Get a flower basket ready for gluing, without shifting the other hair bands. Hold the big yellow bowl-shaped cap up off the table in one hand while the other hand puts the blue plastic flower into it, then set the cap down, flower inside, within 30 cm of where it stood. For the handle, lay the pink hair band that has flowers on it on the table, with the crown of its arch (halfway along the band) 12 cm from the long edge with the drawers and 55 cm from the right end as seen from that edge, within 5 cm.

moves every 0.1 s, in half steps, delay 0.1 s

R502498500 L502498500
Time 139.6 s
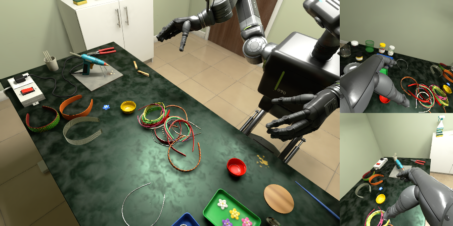C547 R505597431449566445424495565096t515488623i521606624m504606625r487607622l472604602e585562510 L576598340428561534545504589096t515512623i521394624m504394625r487393622l472396602e659595282

hold
Ri501500500r500489501l500498501
R502496498i502500500m501500500r500458494l502476507 L502498498
Rm502500500r502436467l506446496
Rm502500500r503448447l507438468
Ri501500500r502476454l504461454
Rr501496475l502487462
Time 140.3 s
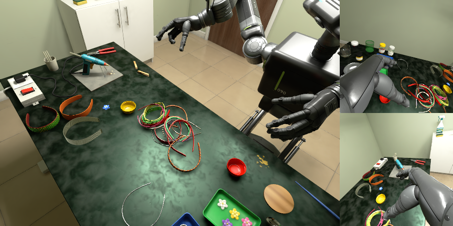C547 R505596431449566445424495565096t515488623i523606624m506606625r489544592l477551599e585562510 L576598340428561534545504589096t515512623i521394624m504394625r487393622l472396602e659595282

Rr500500493l500501484
Rl501500495
R502500498r500500498
R503502496498498498500l500500498
R506506491495496495500
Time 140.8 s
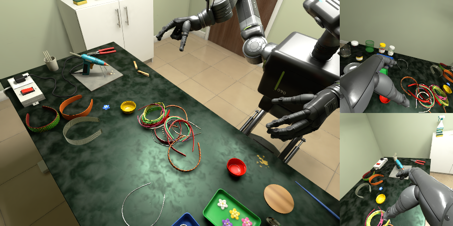C547 R505597431449566445424496565096t515488623i524605624m506606625r490540567l479539561e585562510 L576598340428561534545504589096t515512623i521394624m504394625r487393622l472396602e659595282

R508508483490494490500l500500499e495504503
R511514476487492485500e492504500
R515518468483490482500e489508502
R518520463478488479500e487512505
R523518456472486476500e485514505
